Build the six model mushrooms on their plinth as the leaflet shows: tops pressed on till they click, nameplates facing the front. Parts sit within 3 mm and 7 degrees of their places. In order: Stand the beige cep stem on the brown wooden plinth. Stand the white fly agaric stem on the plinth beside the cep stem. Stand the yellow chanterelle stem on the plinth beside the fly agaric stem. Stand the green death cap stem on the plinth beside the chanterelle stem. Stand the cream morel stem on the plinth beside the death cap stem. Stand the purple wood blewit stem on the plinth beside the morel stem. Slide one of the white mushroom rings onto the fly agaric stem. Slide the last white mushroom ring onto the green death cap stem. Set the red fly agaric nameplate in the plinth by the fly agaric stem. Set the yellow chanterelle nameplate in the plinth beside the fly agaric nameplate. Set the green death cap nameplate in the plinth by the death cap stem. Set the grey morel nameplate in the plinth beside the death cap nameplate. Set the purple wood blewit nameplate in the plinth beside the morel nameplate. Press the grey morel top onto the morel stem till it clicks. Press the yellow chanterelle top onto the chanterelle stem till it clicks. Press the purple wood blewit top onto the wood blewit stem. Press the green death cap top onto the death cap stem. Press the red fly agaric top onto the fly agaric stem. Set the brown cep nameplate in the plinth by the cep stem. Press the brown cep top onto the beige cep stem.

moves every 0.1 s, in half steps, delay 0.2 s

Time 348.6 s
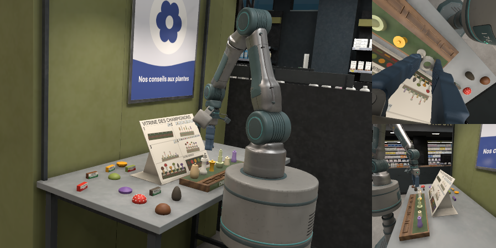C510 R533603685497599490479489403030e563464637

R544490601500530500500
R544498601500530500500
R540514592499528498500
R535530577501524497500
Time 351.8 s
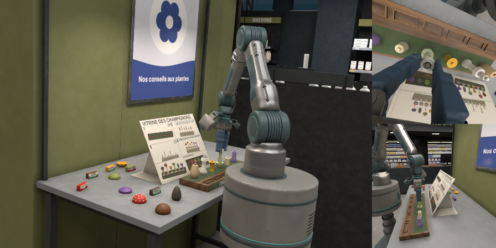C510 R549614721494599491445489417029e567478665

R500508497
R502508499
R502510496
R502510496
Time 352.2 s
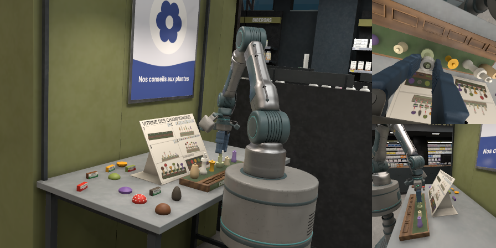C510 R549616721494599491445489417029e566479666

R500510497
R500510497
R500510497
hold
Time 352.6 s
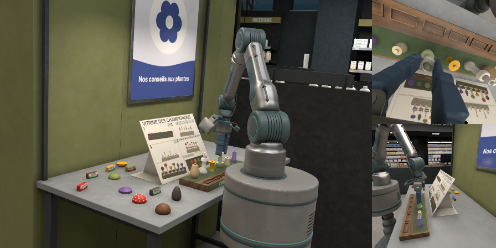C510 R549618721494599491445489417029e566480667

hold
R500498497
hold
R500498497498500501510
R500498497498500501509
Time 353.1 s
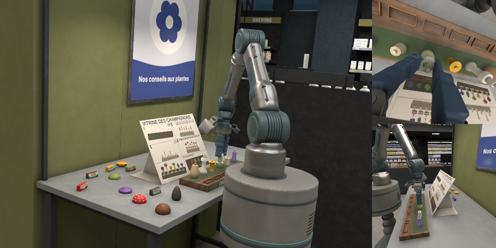C510 R549620721494599491445489417029e566481668

hold
hold
hold
hold
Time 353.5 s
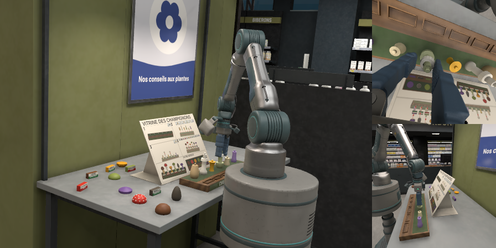C510 R549620721494599490445488418039e566481669

R499484496500500500527
R497470492
R497464492
R497462490
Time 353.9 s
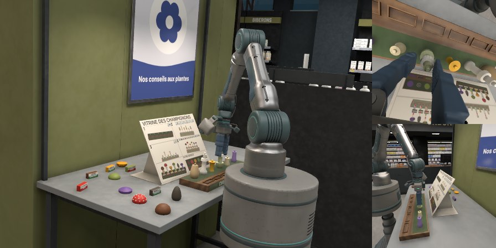C510 R548618721494599490445488418046e566481668

R483442478
R465424462503498500500
R445426444503496500500
R433442433500496500500
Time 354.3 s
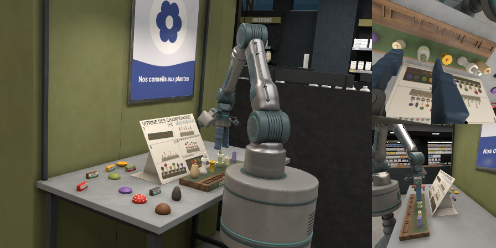C510 R545608718494599490445488418066e566476662

R424460429500494500500
R419472428500494500500
R416482425500494500500
R416490425500494500500
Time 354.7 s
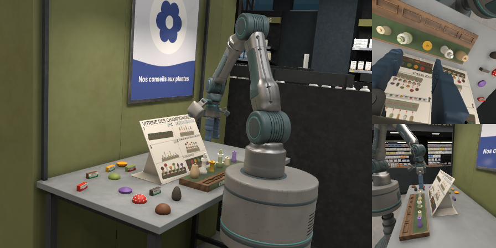C510 R531597704495600492448490415066e563468647

R413494426
R411496427499494503500
R411498429499494503500
R411498431501494502500
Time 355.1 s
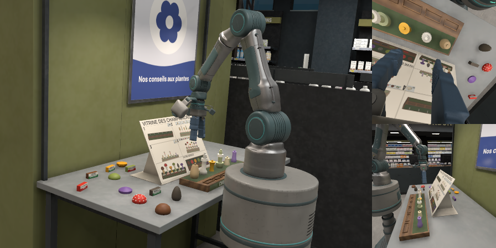C510 R512595689496600493451491414066e557466638

R409498432501494502500
R406498433499494503500
R407498436498494501500
R406498438500494500500
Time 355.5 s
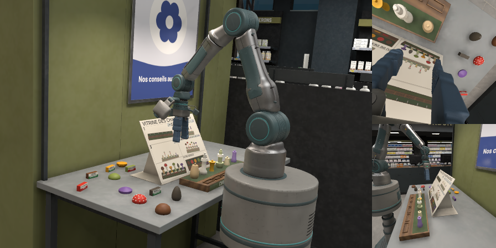C510 R493595675496600494455493411066e550466632

R404498438501494502500
R404498438
R404498441499494503500
R402498444
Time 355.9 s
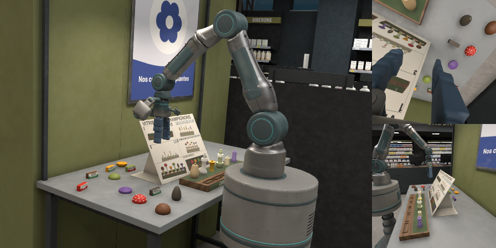C510 R475595663497600494458493409066e541469629

R400498447501494502500
R401498446500494500500
R399500448500494500500
R399500451501494502500
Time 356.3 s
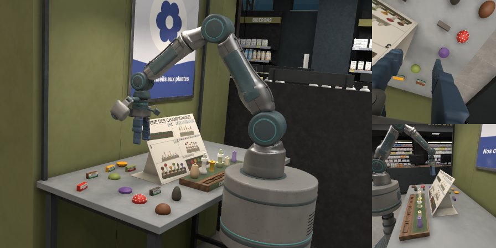C510 R452594650497600495462494408066e529474626

R399502454501494502500
R401506455501494502500
R400518456499494503500
R402528459499494503500
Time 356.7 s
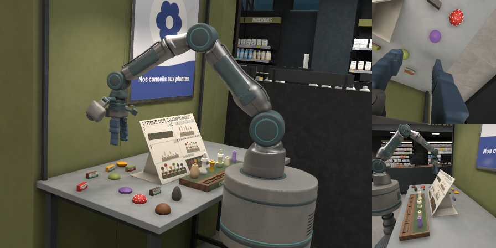C510 R430595639498600496466495406066e515483622

R409544464501496502500
R418560468501496502500
R434580477
R452592485501498502500
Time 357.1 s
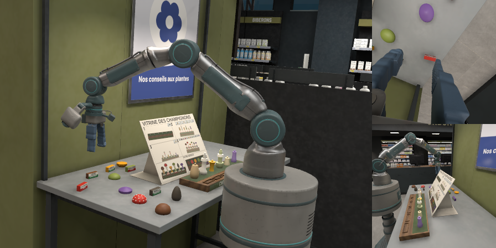C510 R410602630498600496469496405066e500498619

R472598493
R489594498
R498576501
R503552501
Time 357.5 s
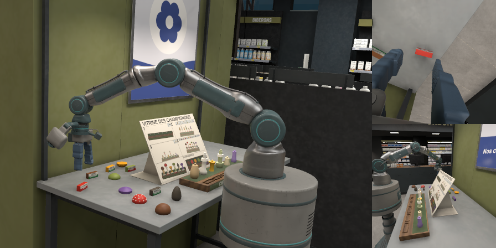C510 R400622627499600496470496405066e489516618

R503524503
R505506503
R503498501
hold
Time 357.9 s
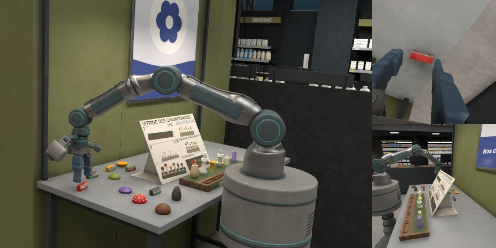C510 R400632627498600496471496405066e486523618

R503500501
R503510501498498501500
R504522501
R504530501
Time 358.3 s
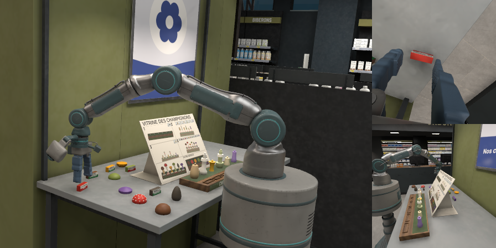C510 R400632627498600496471496404066e486523618

R504528501
R503520501
R503512501
R503506501
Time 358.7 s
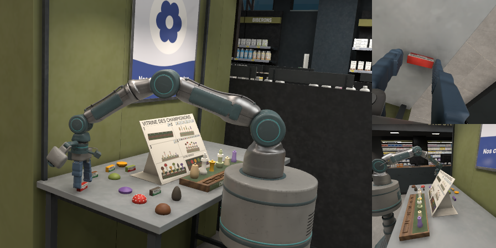C510 R400639627498600495471495404066e485526619

hold
hold
hold
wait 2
R505496503
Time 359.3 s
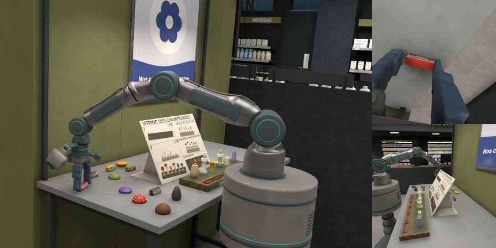C510 R400640627498600495471495404066e484528619

hold
hold
hold
R504498501500500500479
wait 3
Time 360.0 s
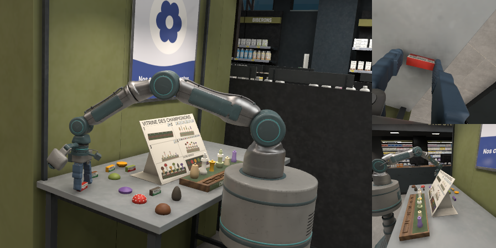C510 R401640628498600495471495404066e484527619

hold
hold
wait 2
R511474501
R522450501
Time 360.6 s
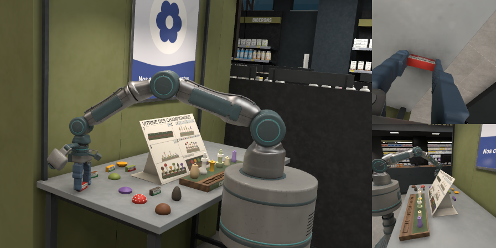C510 R401640628498600495471495404055e484527619

R546436504500502500500
R571440506500504500500
R592448509500506500500
R601460511499506498500
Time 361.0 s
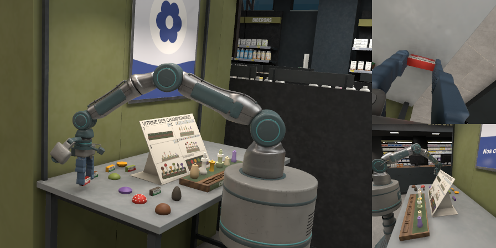C510 R405633628497600496471495404055e488518619

R605472515499506498500
R605478518499506498500
R606480519499506498500
R608482521501506497500
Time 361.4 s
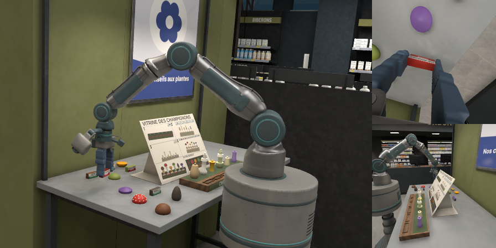C510 R425624630496600495467494406055e500498620

R607482522501506497500
R606482524499506498500
R605482526499506498500
R606482529501506497500
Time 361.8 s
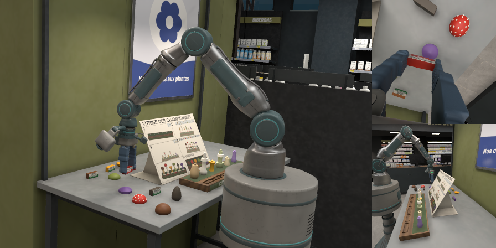C510 R444621634496600496463495407055e512485622

R604482533501506497500
R602484532502506499500
R602484534500506500500
R601482536499506498500
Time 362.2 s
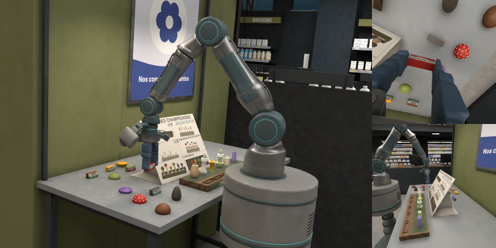C510 R466618639496600496459494409055e525476624

R600482540501506497500
R598482542501506497500
R598484544501506497500
R598484545501506497500
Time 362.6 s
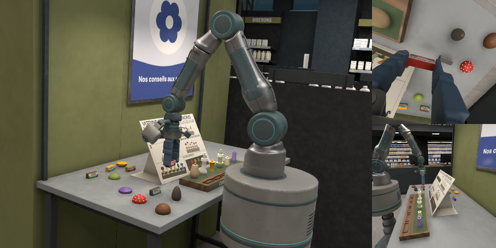C510 R490614648496600495455494411055e539469627

R597486547502506499500
R597490549502506499500
R595498551501508497500
R593506552502508496500
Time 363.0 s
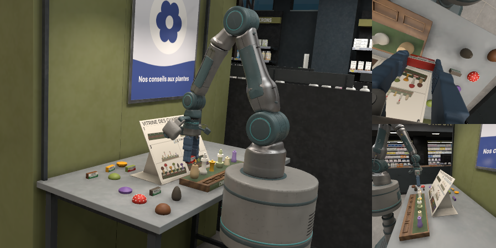C510 R508611656496600495451494413055e552465629

R588522552502506496500
R583536550502504499500
R565554540502504499500
R545564529
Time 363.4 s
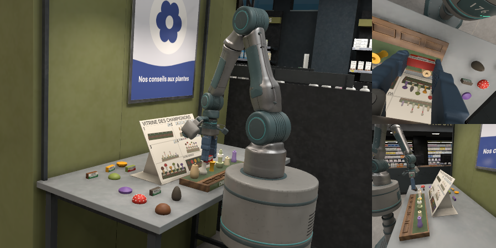C510 R530613669495600496446494416055e559464634

R525560517
R510546507
R503524500502500499500
hold
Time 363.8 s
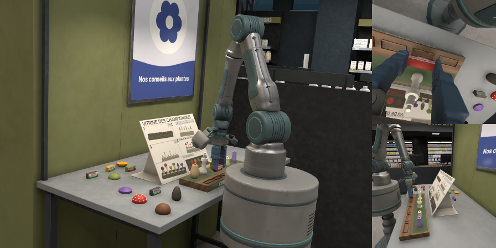C510 R540624675496600496445494417055e558471649

hold
hold
R502498499
hold
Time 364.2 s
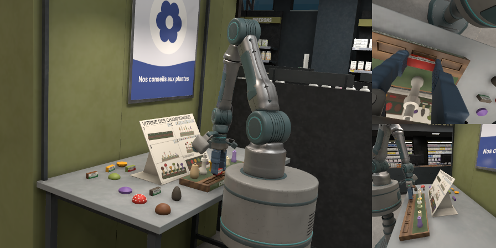C510 R541628676496600496445495417055e556473653

R500498497
R499500496
hold
R499498496
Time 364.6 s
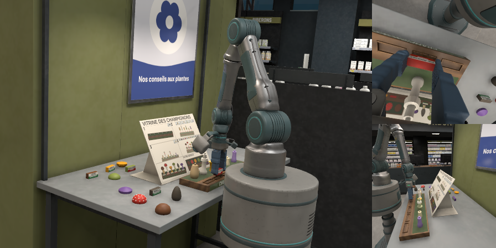C510 R541628676496600496445495417055e556473653

hold
hold
R502500499
R500504497502502499500
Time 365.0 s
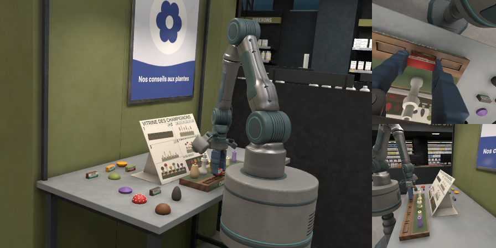C510 R541629675496600496445495417055e556473653

R502508496
R502510496
R502510499
R502510499
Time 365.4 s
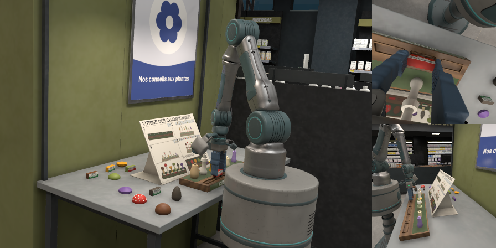C510 R541630675497600497444496417055e555474654

R500510497
R500508497
hold
R500498497
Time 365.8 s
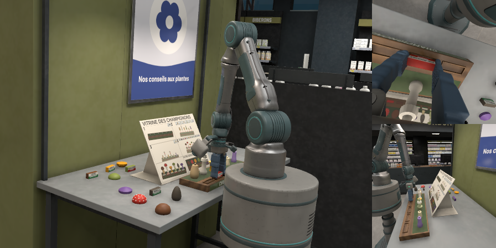C510 R541633675497600497444496417055e554476656

hold
hold
hold
hold
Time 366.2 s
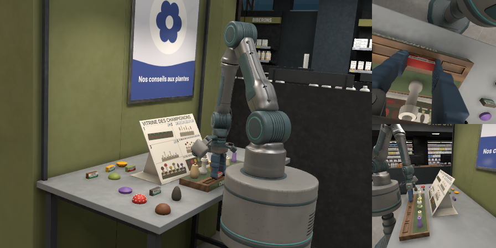C510 R541633675497600497444496417055e554476656

hold
R500498497500500500510
R500498497500500500508
hold
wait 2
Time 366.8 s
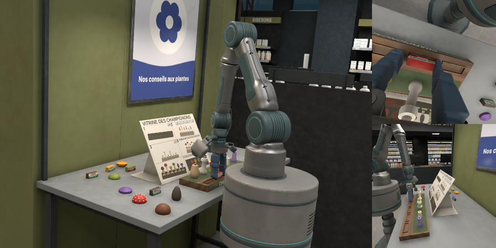C510 R541633675497600497444496417065e554476656

hold
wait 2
R500484497500500500503
R499472496
R499466496
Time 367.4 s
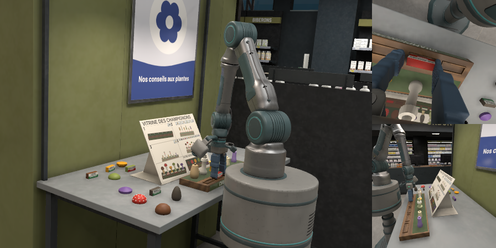C510 R541633675497600497444496417063e554476656

R498462497
R484440504500498500500
R467416509500496500500
R455404513500494500500
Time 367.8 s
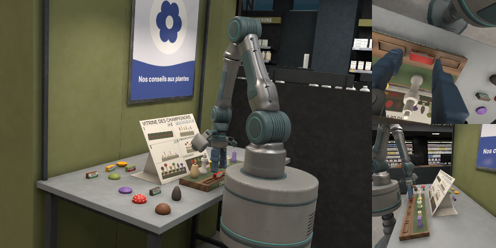C510 R540625675497600497444496417066e557471650

R450402516500494500500
R445404518500494500500
R440410518500494500500
R427422519498494501500
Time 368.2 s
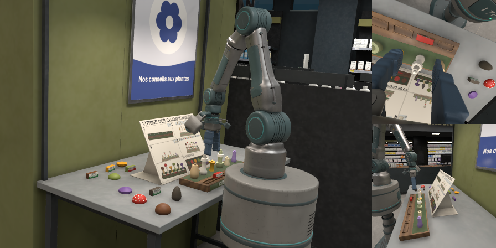C510 R530605679497600497447496415066e562464634

R412436518498492501500
R403446518498492501500
R401454517498494501500
R399458517499494503500
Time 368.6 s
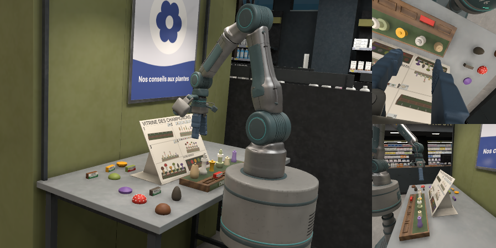C510 R514589683497600497452496412066e562462628

R399458516501494502500
R400458517501494502500
R399458515501494502500
R400458516499494503500
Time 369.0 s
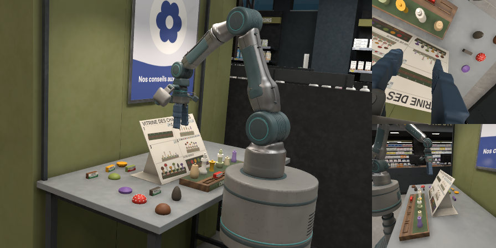C510 R492580687498600497455496411066e553465632

R401458517499494503500
R400460519501494502500
R399464516501494502500
R397478515501494502500
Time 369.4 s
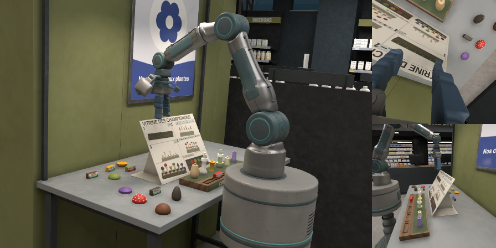C510 R470572691497600496459496409066e543470636

R399496515501494502500
R411530511
R425560508
R437580505
